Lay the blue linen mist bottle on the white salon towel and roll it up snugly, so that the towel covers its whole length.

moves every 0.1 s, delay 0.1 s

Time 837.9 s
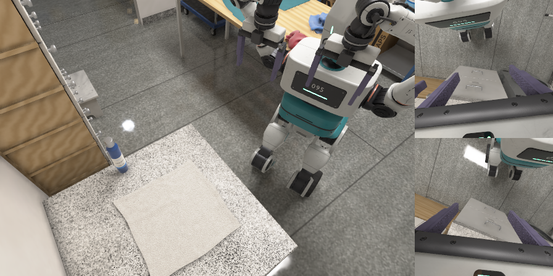C553 R545649437500600500579500439128e533612504 L598643402500600500580500439128e667605392

hold
R500498500 L500498500
R500492500e500492500 L500492500e500492500
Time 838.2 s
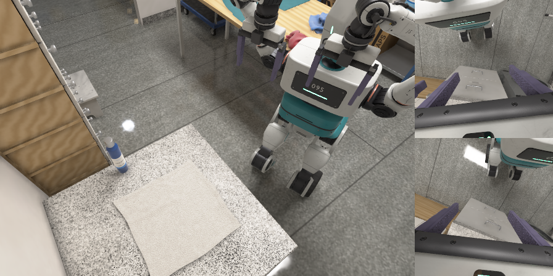C553 R545649437500600500579500439128e533612504 L598643402500600500580500439128e667605392

R500484500e500483500 L500485500e500483500
R500478500e500479500 L500478500e500479500
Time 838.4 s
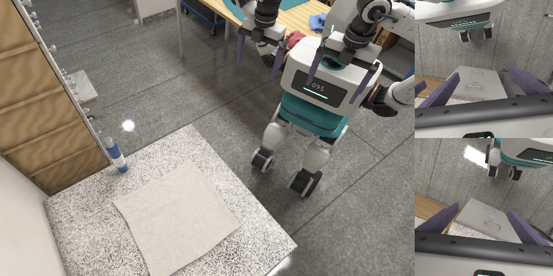C553 R545646436500600500579500439128e533610504 L598640402500600500580500439128e667604392

R500474500e501478498 L500474500e498479501
R500475500e501479498 L500475500e498479501
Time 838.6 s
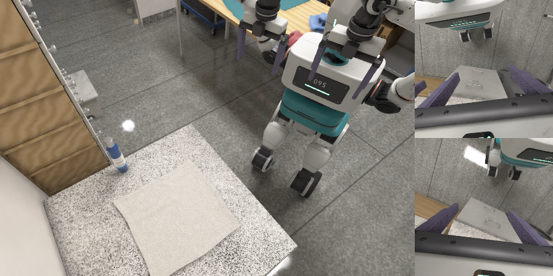C553 R545641437500600500579500439128e533606504 L598635402500600500580500439128e667599392

R500479500e500480500 L500479500e499480500
R500482500e500480500 L500481500e500480500
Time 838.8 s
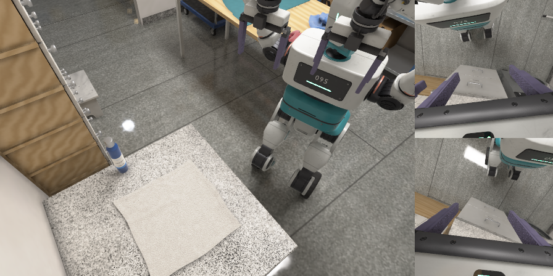C553 R545636436500600500579500439128e534601504 L598630402500600500580500439128e666594393

R500481500e500480500 L500481500e500480500
R500480500e500480500 L500481500e500480500
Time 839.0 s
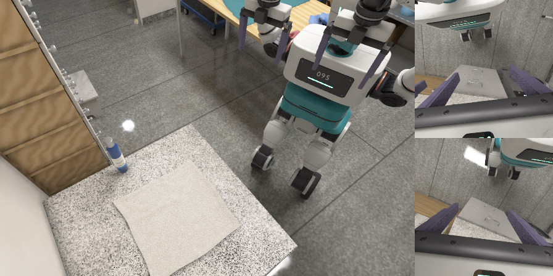C553 R545632436500600500579500439128e534596504 L598625402500600500580500439128e666590393

R500480500e500480500 L500480500e500480500
R500482500e500480501 L500481500e501480500
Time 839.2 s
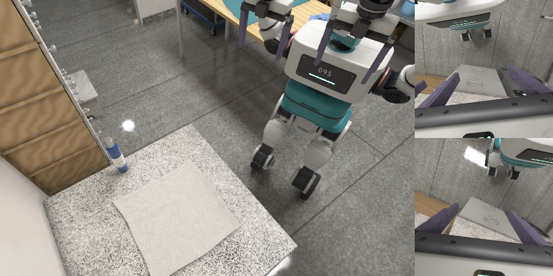C553 R545627436500600500579500439128e534592504 L598621402500600500580500439128e666586393

R500486500e498481502 L500486500e502480498
R500493500e498488502 L500493500e503487498
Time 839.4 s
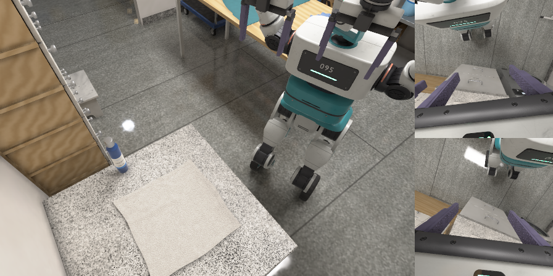C553 R545623436500600500579500439128e534587504 L598617402500600500580500439128e666581393

hold
L500500500
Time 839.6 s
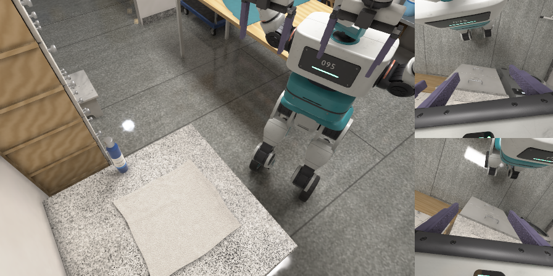C553 R545622436500600500579500439128e533584504 L598616402500600500580500439128e667578392

hold
hold
hold
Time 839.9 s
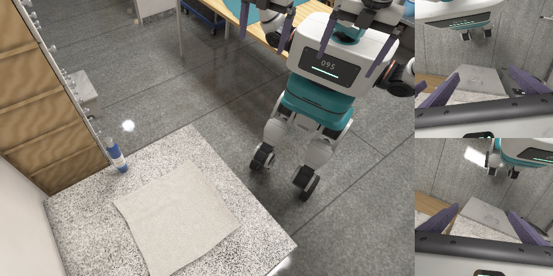C553 R545622436500600500579500439128e533585504 L598616402500600500580500439128e667578392

B507500500
B520500499
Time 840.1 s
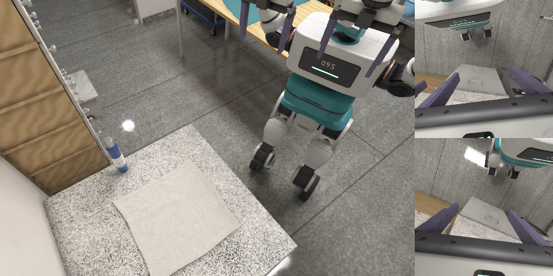C553 R545622436500600500579500439128e533584504 L598616402500600500580500439128e667578392

B536500497
B547500496
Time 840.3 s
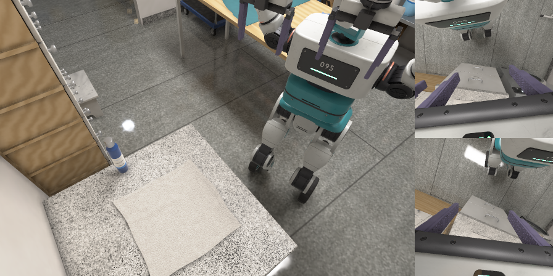C553 R542622433500600500579500439128e531584502 L595616398500600500579500439128e665578389

B553500496
B551500497
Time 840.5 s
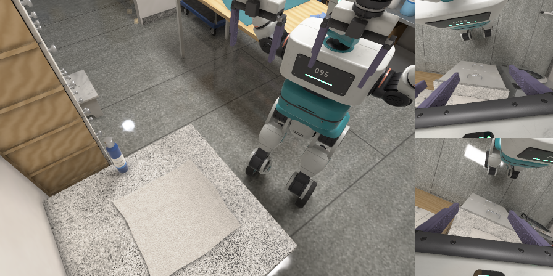C553 R534622424500600500579500439128e525584494 L587616389500600500579500439128e658578381

B544500497
B531500498
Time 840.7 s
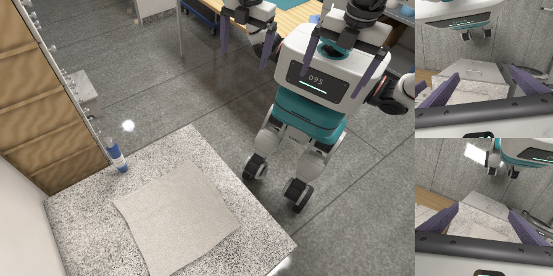C553 R527622415500600500579500438128e518584486 L580616380500600500579500438128e650578371

B515500499
B508500493
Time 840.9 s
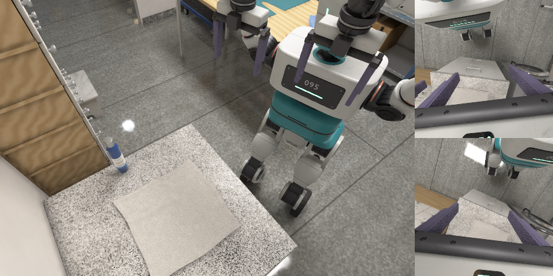C553 R523622410500600500578500438128e513584480 L576616374500600500579500438128e645578365

B515499479
R499500500 B529499462
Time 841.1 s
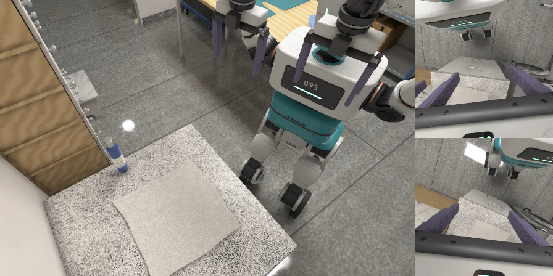C553 R523622411500600500578500437128e513584479 L575616375500600500578500438128e643578364

B542498448
R497501499 B550497440
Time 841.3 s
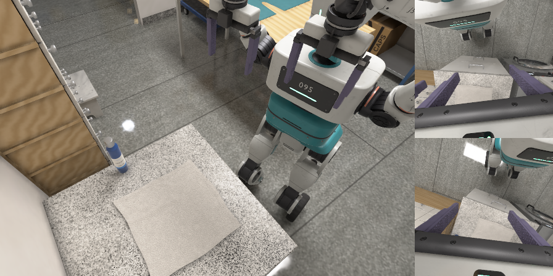C553 R515622412500600500573500432128e511584480 L565616372500600500573500432128e636578358

B551497438
L499500502 B547498443
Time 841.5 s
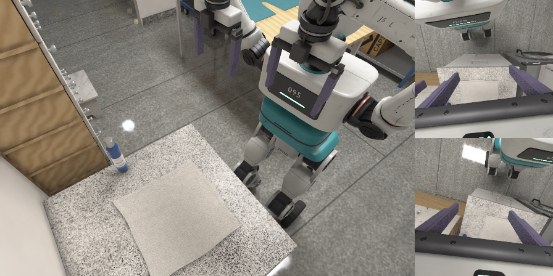C553 R508622412500600500568500427128e508585481 L554616368500600500568500427128e620578348

L500500501 B537499454
B524499470
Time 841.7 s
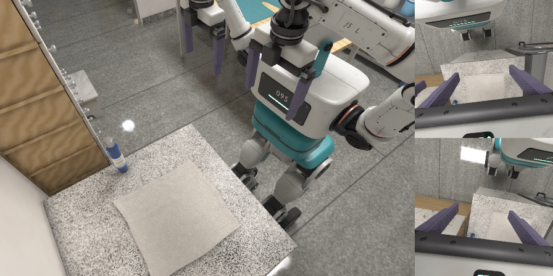C553 R496622414500600500560500420128e504585482 L537616365500600500560500420128e604578339

B510499487
R503499500 L503499501
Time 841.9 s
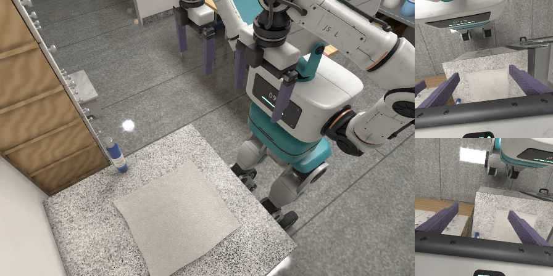C553 R492622415500600500556500417128e503585483 L531616365500600500557500418128e595578335

hold
hold
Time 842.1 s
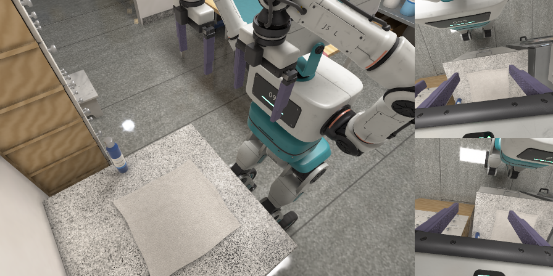C553 R493622415500600500557500418128e503585483 L532616365500600500557500418128e594578335

hold
hold
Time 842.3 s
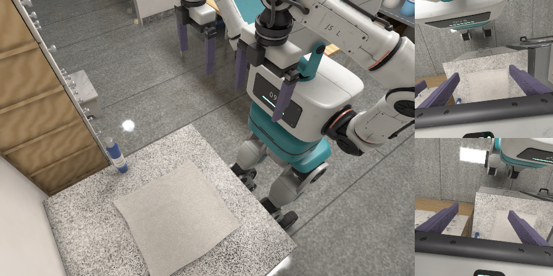C553 R493622415500600500557500418128e503584483 L533616365500600500557500418128e595578335

hold
hold
R495505496499500502500e493504500 L501503496500504500497
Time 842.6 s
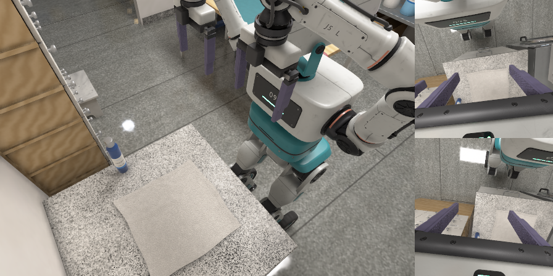C553 R493622415500600500557500418128e503584483 L533616365500600500557500418128e595578335

R489511492497500504495e487508501 L502507491501509501490e500508482
R480519486495500507500e482513502 L503513483502515502500e498516467
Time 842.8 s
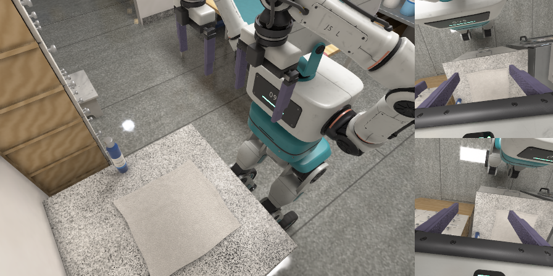C553 R492622415499600500557500418128e502585483 L533616365500600500556500417128e595578334

R471527479493500510489e480516503 L504518475502521502480e501521461
R462536472491500513500e481516504 L505521469502527503500e507524460
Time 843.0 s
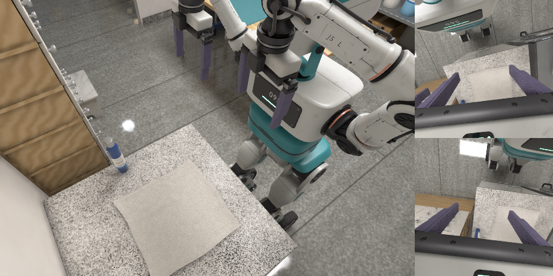C553 R488627411494600496557500418128e498588483 L533619361499600501545502411118e595581327

R456541469489500515484e478521504 L506524467503531503488e511527460
R455542468489500516500 L507526464502534504500e514531461
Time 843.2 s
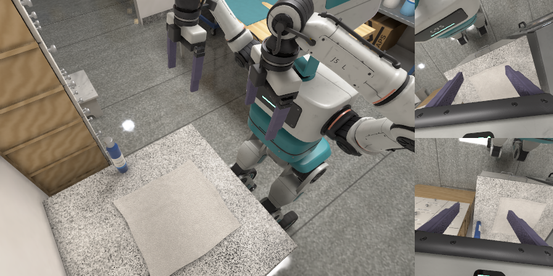C553 R480635405484598489557500418116e493591484 L534624354497600503526504404108e596587318

R456540468489499516495 L508528461502536505488e516534463
R457539469489499516500 L509529460502536505500e518536466
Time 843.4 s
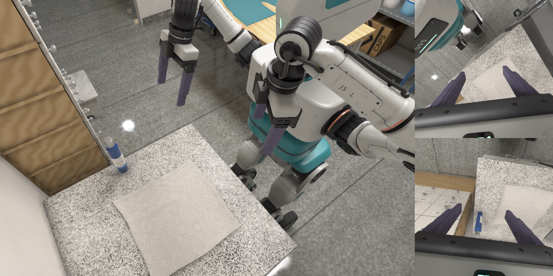C553 R470644398473595482556500417112e489596484 L536630347495600506501507400096e600594309

R457539470489500516494 L508528461501536506490e518537470
R455540469488500516500 L507527463500534506500e518535476
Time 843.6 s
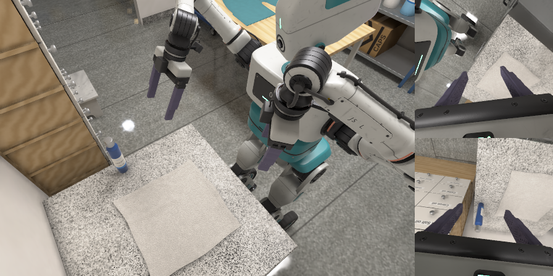C553 R460653391462589474557500418107e486599484 L538636338493599510473508404084e604602301

R455540468488500516496 L507525465500532506493e518532481
R461536472489500515500e482518485 L506523469500529506500e517527486
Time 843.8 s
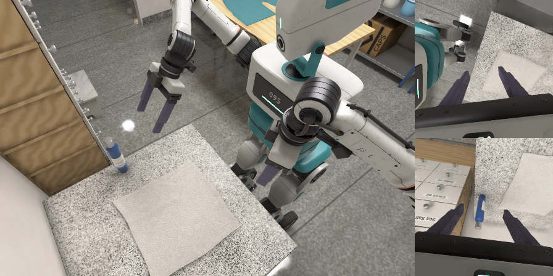C553 R450661384452581467557500418101e482602482 L540642329491599513448506415074e608610296

R469529477491499513500e481523487 L505519473500524506497
R478520484494499509500e485520490 L504514481499517504500
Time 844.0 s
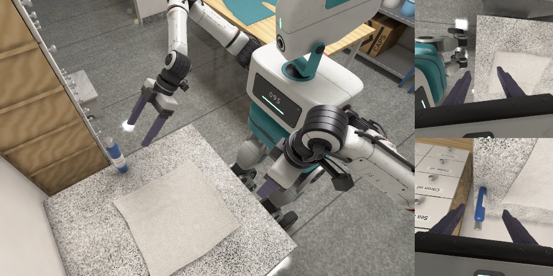C553 R443668379445575462557500418097e479605478 L541646324490598515434504425067e612616292

R485512490496500506500e492511493 L502508489499511502500
R492505496 L501504495499505501500
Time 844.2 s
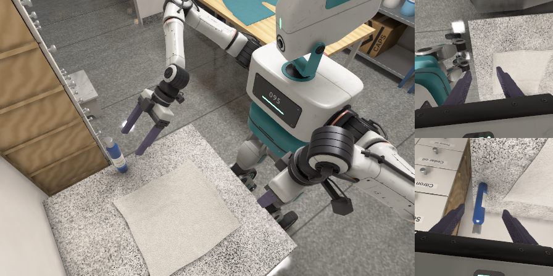C553 R437675374439567457558500418097e475610476 L542651318488598517421501439064e615620291

hold
L500499500500500500500
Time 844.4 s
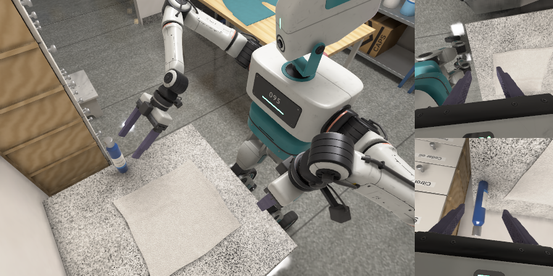C553 R435676373437565456557500418097e474611474 L542652316488598517418500442064e615621291

R500500500
L500500500
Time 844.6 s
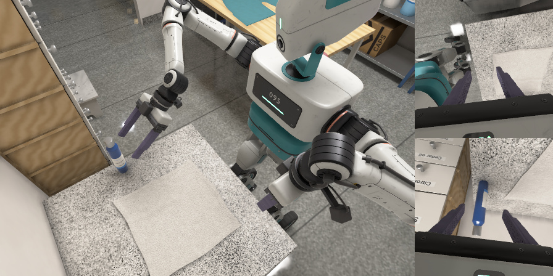C553 R435676373437564456557500418097e474611474 L542652316488598517418500442064e615621291

R499501500500500500485
R492506499e494510500
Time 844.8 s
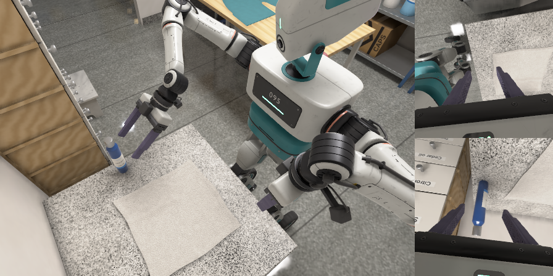C553 R435676373437564456557500418097e474611474 L542652316488598517418500442064e615621291

R485513497500500500468e490519499
R479519493
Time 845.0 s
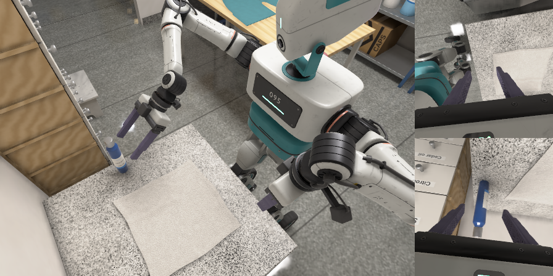C553 R433678372437564456557500418097e473613474 L542652316488598517418500442064e615621291

R477521489499500500461
R481517489
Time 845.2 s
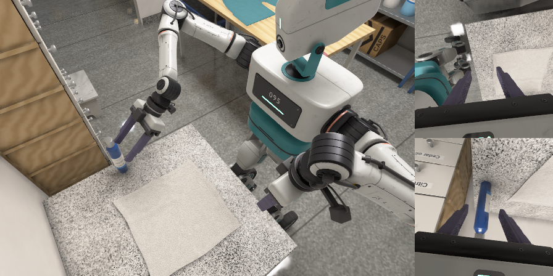C553 R428682370437564456557500418068e471617473 L542652316488598517418500442064e615621291

R487513491500500500492
R493508495
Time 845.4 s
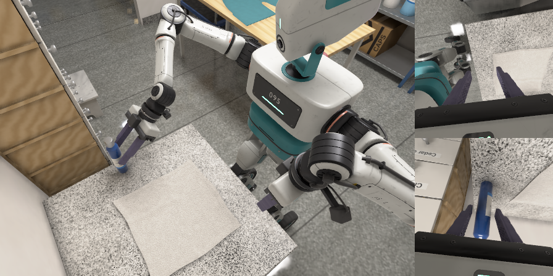C553 R425685369437564456557500418058e470619470 L542652316488598517418500442064e615621291

R498504498500500500460
R499501499500500501460
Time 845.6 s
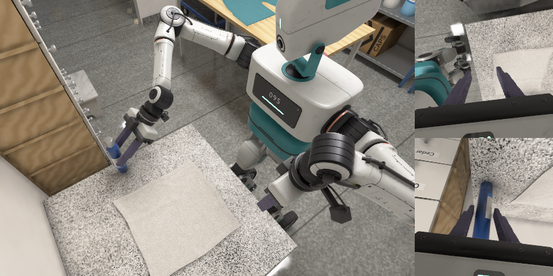C553 R423687367437565456557500418040e469620468 L542652316488598517418500442064e615621291

R499500499500500500490
R499500500500500500490
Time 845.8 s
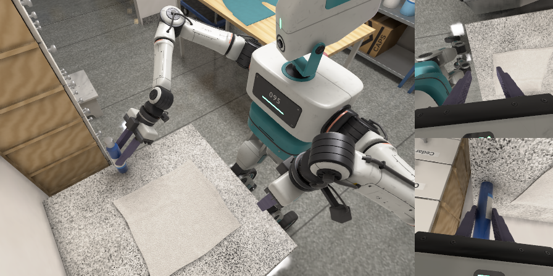C553 R423687367437564456557500418037e469621468 L542652317488598517418500442064e615621291

R499500500499500500490
R500500500
